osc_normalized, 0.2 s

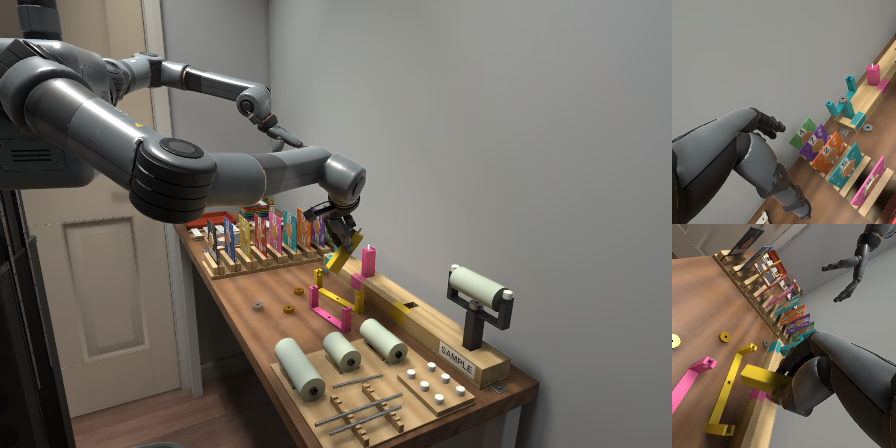R 616 -86 141, 36 9 -93, -9 99 6, 16, tips 17 30 123, 25 62 125, 6 62 124, -14 42 56. L 560 290 253, 0 0 -100, -99 12 0, 96, tips 17 13 122, 29 -106 123, 6 -107 125, -18 -107 121. Base. Camera 325 -980 476, 28 92 -29, 96 -28 2

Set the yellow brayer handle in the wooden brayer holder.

[0.177, -0.215, 0.032, 0.011, -0.248, 0.036, 0.97, -0.003, -0.024, 0.015, 0.000, 0.012, 0.006, 0.000, 0.012, 0.006, -0.001, 0.006, 0.001, 0.000, 0.000, 0.000, 0.000, 0.000, 0.000, -1.00, 0.000, 0.000, 0.000, 0.000, 0.000, 0.000, 0.000, 0.000, 0.000, 0.000, 0.000, 0.000, 0.000, 0.000, 0.000]
